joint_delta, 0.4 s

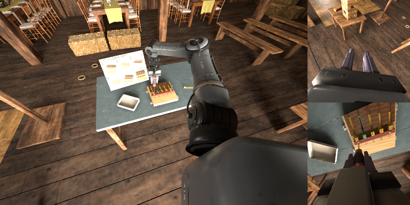R joints 10 96 -31 69 -73 13 139, 289 -746 202, -1 0 -100, -94 -33 1, 33. L joints 98 109 -131 75 -14 39 -119, 335 726 171, 76 -21 -62, -27 -96 0, 30. Torso joints 546. Head -80 53. Camera 173 -73 821, 11 -59 -80, -98 -18 0

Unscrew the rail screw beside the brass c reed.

R482495508497511501364468 L499500501499500501500500
